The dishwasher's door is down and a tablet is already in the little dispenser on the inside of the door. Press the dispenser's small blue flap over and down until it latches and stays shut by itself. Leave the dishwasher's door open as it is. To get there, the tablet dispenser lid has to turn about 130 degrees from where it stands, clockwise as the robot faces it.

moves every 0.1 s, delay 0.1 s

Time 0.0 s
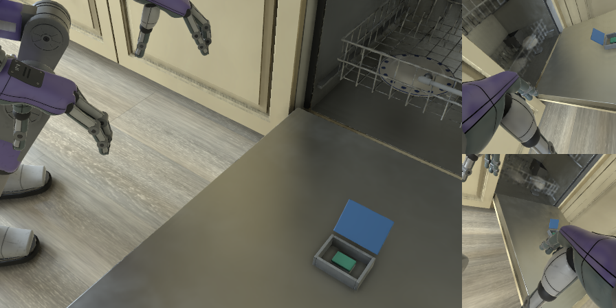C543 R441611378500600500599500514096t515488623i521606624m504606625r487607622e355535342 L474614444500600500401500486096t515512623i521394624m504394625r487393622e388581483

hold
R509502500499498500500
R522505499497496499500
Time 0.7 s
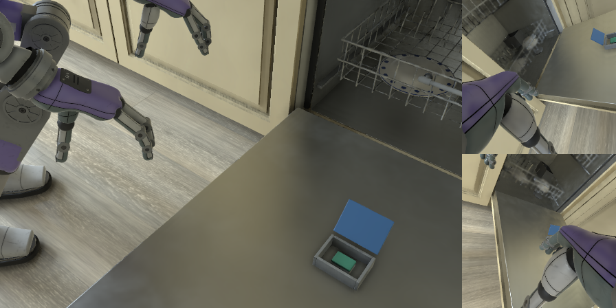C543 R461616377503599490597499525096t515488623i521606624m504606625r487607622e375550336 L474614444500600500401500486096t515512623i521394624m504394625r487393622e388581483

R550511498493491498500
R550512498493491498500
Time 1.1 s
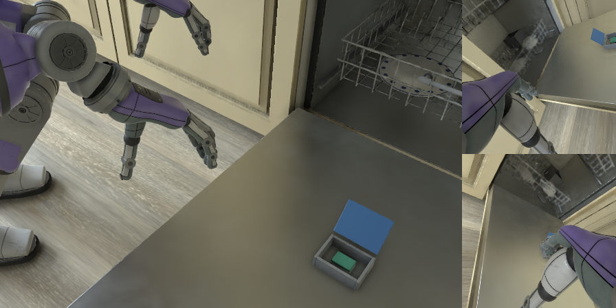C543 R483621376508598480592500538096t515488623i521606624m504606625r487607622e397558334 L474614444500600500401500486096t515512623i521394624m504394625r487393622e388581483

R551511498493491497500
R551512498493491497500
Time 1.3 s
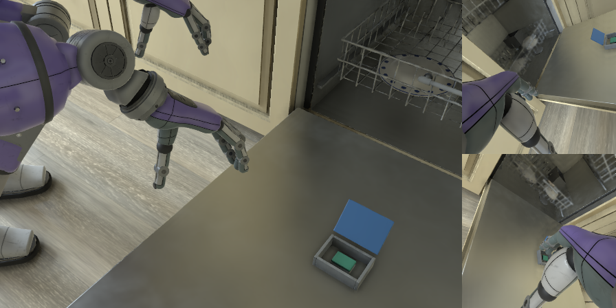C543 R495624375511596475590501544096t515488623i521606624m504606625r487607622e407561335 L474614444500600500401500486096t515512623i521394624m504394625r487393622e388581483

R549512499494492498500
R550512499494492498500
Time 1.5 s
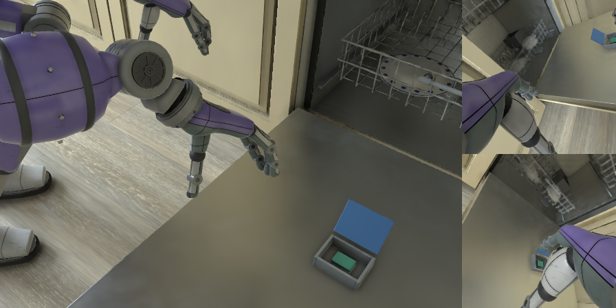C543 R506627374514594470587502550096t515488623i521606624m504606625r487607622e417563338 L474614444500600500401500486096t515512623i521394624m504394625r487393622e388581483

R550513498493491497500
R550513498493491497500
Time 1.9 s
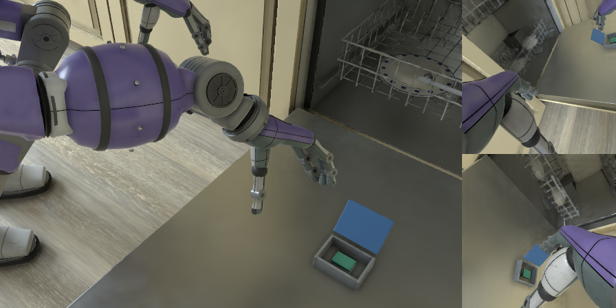C543 R528632372522590462580506560096t515488623i521606624m504606625r487607622e435564346 L474614444500600500401500486096t515512623i521394624m504394625r487393622e388581483

R545512499494492498500
R537511499495493498500
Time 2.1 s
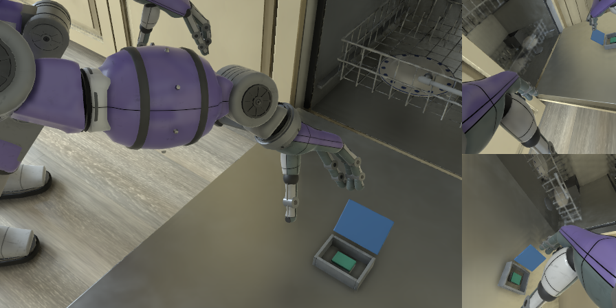C543 R538635372525588459576508565096t515488623i521606624m504606625r487607622e444563351 L474614444500600500401500486096t515512623i521394624m504394625r487393622e388581483

R525507499497495498500
R510503500
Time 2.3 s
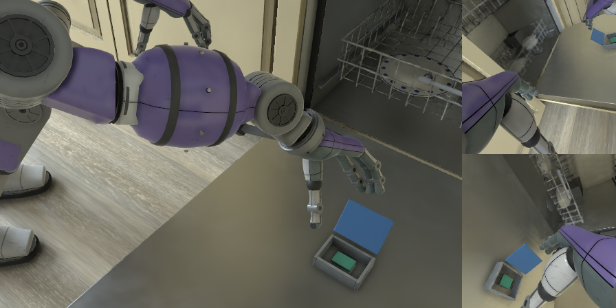C543 R545636371528586458573509568096t515488623i521606624m504606625r487607622e450561355 L474614444500600500401500486096t515512623i521394624m504394625r487393622e388581483

hold
hold
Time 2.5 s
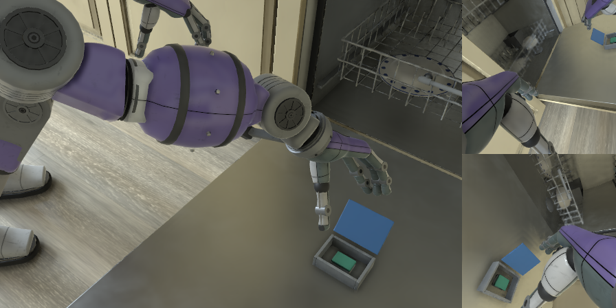C543 R545637371528586458573509568096t515488623i521606624m504606625r487607622e451561355 L474614444500600500401500486096t515512623i521394624m504394625r487393622e388581483

R501501502
R505507508
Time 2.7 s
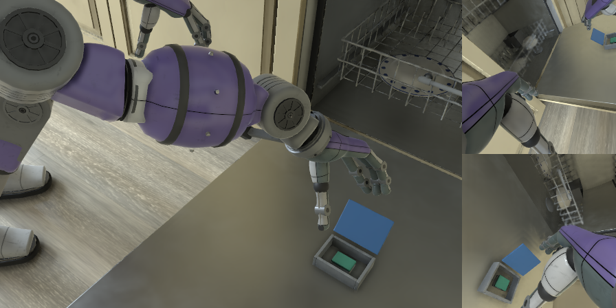C543 R545637372528586458573509568096t515488623i521606624m504606625r487607622e451561355 L474614444500600500401500486096t515512623i521394624m504394625r487393622e388581483

R509514514
R510519514
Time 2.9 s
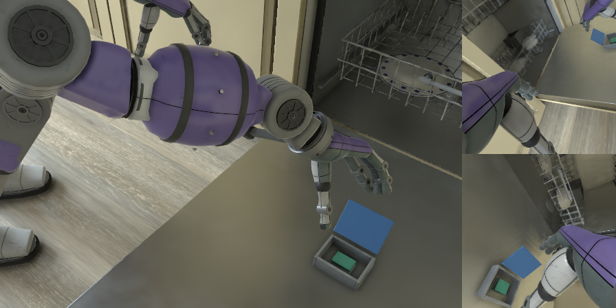C543 R547640375528586458573509568096t515488623i521606624m504606625r487607622e454562360 L474614444500600500401500486096t515512623i521394624m504394625r487393622e388581483

R507521509
R503521504
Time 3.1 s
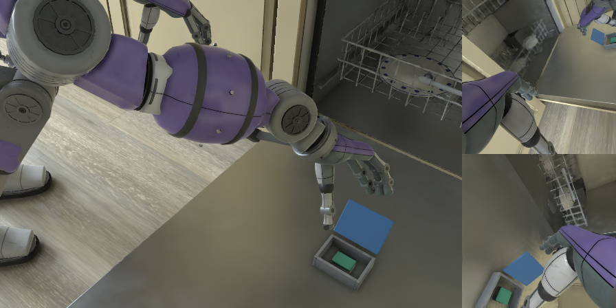C543 R549644377528586458573509568096t515488623i521606624m504606625r487607622e457561366 L474614444500600500401500486096t515512623i521394624m504394625r487393622e388581483

R499519499
R493512490
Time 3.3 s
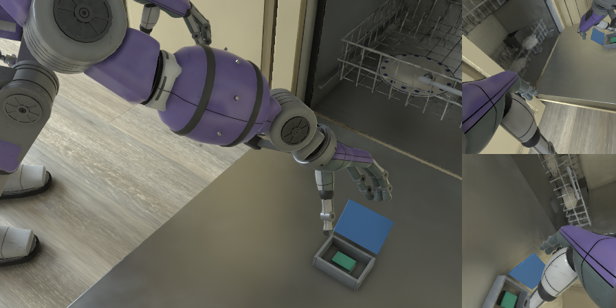C543 R549649377528586458573509568096t515488623i521606624m504606625r487607622e459561370 L474614444500600500401500486096t515512623i521394624m504394625r487393622e388581483

R488504483
R484499479
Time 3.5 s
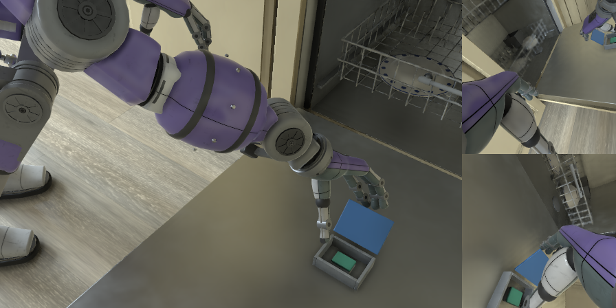C543 R546649372529586459573508568096t515488623i521607624m504608625r487607622e457562367 L474614444500600500401500486096t515512623i521394624m504394625r487393622e388581483

R483496478
R480499474
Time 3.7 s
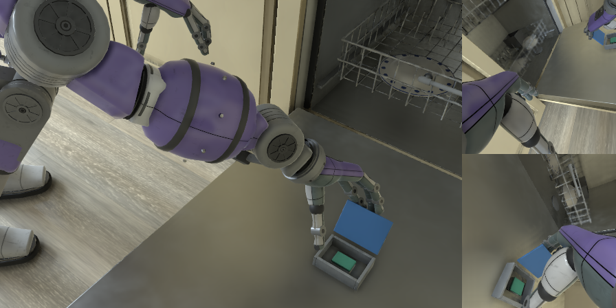C543 R544648370530586459573507568096t515488623i522609623m503612624r487607622e452563360 L474614444500600500401500486096t515512623i521394624m504394625r487393622e388581483

R479503472i499496501m501493502
R482506475i500499501m501493502
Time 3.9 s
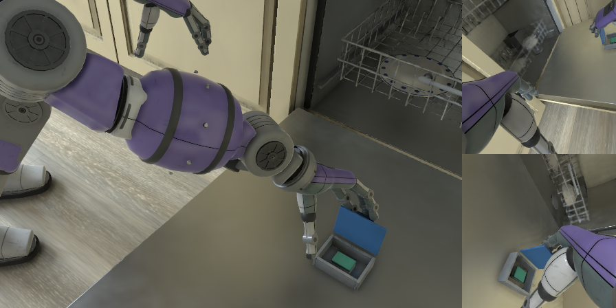C543 R539647363530586459573507568096t515488623i521605624m504610624r486608621e448563355 L473614444500600500401500486096t515512623i521394624m504394625r487393622e388581483

R484512478m501492502
R490512485m500498500
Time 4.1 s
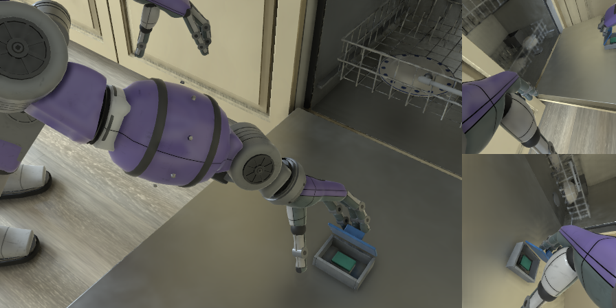C543 R536650359529586459573508568096t515488623i521605624m504605626r487607621e446562352 L474614444500600500401500486096t515512623i521394624m504394625r487393622e388581483

R492512489m500501500
R495513494
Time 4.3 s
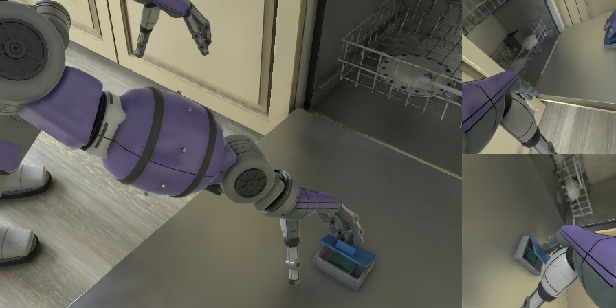C543 R534652357529586458573508568096t515488623i521604625m504605626r487607622e446562352 L474614444500600500401500486096t515512623i521394624m504394625r487393622e388581483

R497513497i500502499m500501500
R499508499
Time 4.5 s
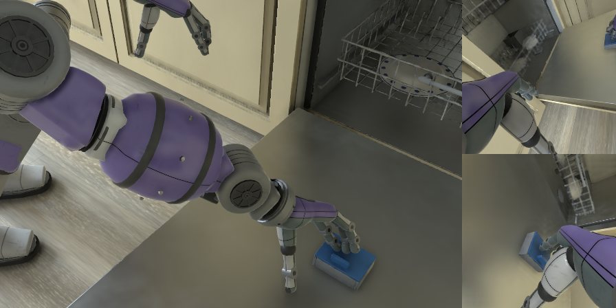C543 R533655356529586459573508568096t515488623i520604625m504606626r487607622e448562353 L474614444500600500401500486096t515512623i521394624m504394625r487393622e388581483

hold
hold
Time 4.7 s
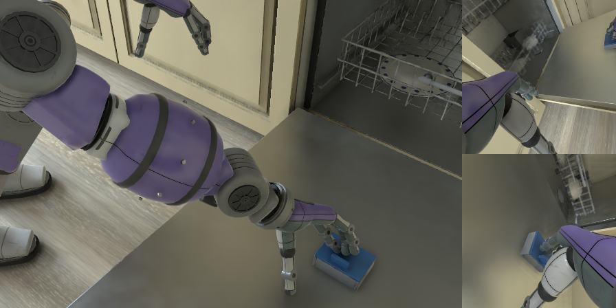C543 R533655356529586459573507568096t515488623i520604625m504606626r487607622e448562353 L474614444500600500401500486096t515512623i521394624m504394625r487393622e388581483

R497489501
R493474502i502503499
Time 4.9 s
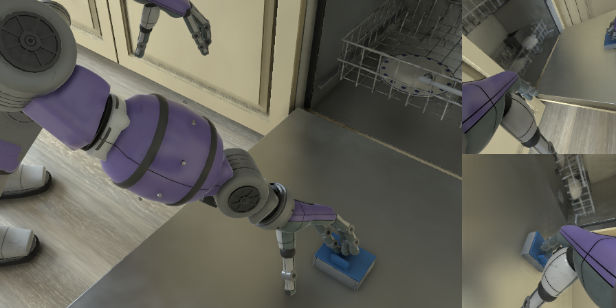C543 R533654357529587459573508568096t515488623i521603625m504606626r487607622e446562352 L474614444500600500401500486096t515512623i521394624m504394625r487393622e388581483

R487461502i501503499
R477457505i500503499
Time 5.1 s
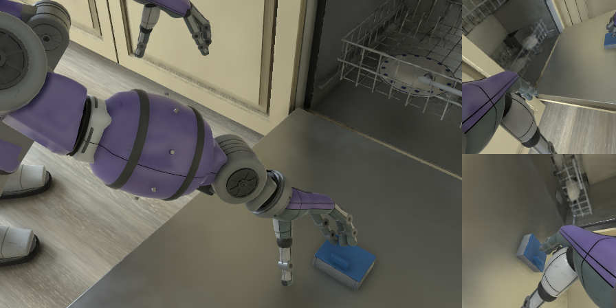C543 R530645357529586458573508568096t515488623i521604625m504606626r487607622e438562346 L474614444500600500401500486096t515512623i521394624m504394625r487393622e388581483

R468459507
R462466509
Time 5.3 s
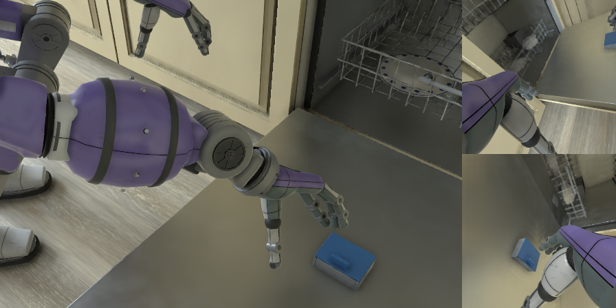C543 R523636359529586458573508568096t515488623i521604625m504606626r487607622e430561339 L474614444500600500401500486096t515512623i521394624m504394625r487393622e388581483

R462476509e468490479
R468484508
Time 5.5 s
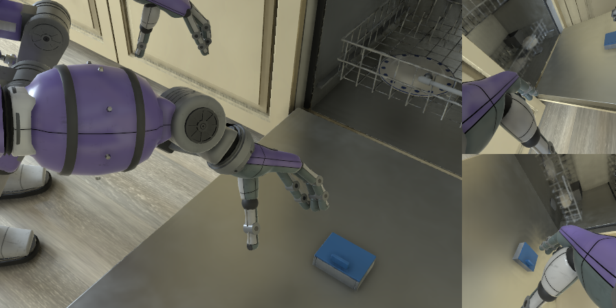C543 R513629361529586458573508568096t515488623i521605625m504606626r487607622e422559335 L474614444500600500401500486096t515512623i521394624m504394625r487393622e388581483

R481492505
R494498502
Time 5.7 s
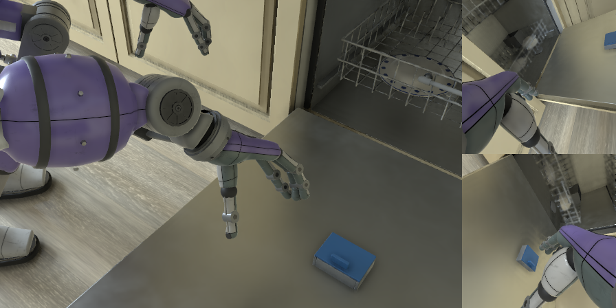C543 R511628362529586458573508568096t515488623i521605625m504606626r487607622e419558333 L474614444500600500401500486096t515512623i521394624m504394625r487393622e388581483

hold
hold
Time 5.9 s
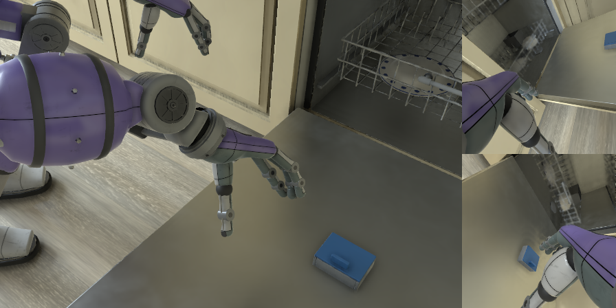C543 R510628362529586458573508568096t515488623i521605625m504606626r487607622e419558333 L474614444500600500401500486096t515512623i521394624m504394625r487393622e388581483

hold
hold
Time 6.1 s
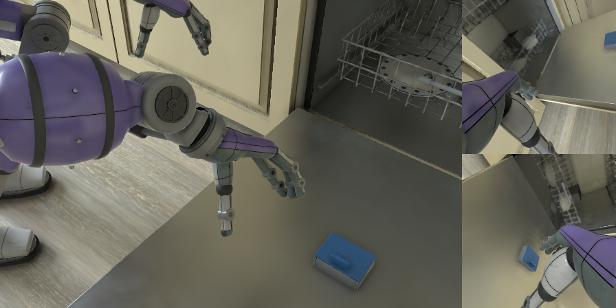C543 R510628362529586458573509568096t515488623i521605625m504606626r487607622e419558333 L474614444500600500401500486096t515512623i521394624m504394625r487393622e388581483

hold
hold
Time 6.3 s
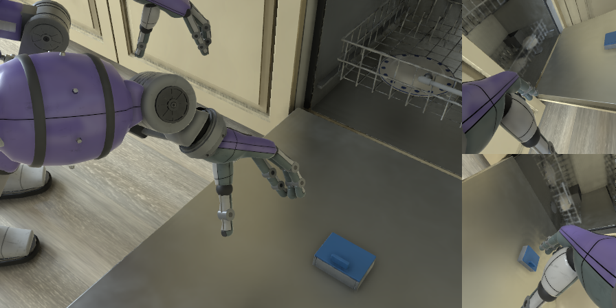C543 R510628362528586458573509568096t515488623i521605625m504606626r487607622e419558333 L474614444500600500401500486096t515512623i521394624m504394625r487393622e388581483

hold
hold
